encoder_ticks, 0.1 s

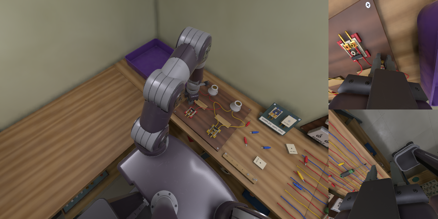R joints 70 20 10 110 0 40 46, 187 -530 172, 0 0 -100, -90 43 0, 40. L joints 12 32 32 97 7 17 129, 426 259 13, 4 -2 -100, 54 84 0, 17. Torso joints 699. Base. Camera -13 45 742, 34 34 -88, 71 -70 0
2839,2270,2158,3305,2043,2506,2576,40,2187,2414,2411,3150,2122,2241,3518,17,699,0,0,2048

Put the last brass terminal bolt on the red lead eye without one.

2839,2270,2157,3305,2043,2506,2577,40,2186,2415,2411,3150,2121,2240,3520,7,699,0,0,2048
